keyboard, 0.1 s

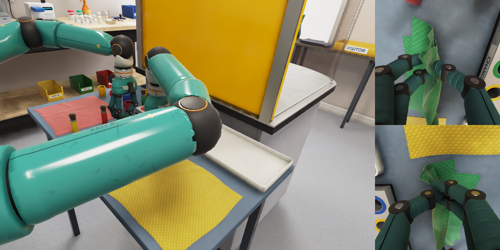R -62 406 612, 0 100 -1, -69 -1 -72, 0, tips 0 2 141, 12 -1 143, -12 1 144. L -188 409 742, 0 100 -1, 69 1 73, 1, tips 0 2 145, 12 -23 145, -12 -9 148. Base. Camera 470, 3 50 86, 100 -7 0

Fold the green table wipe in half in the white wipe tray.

R> d3 f4 w3 L> d2 f4 w4 x1
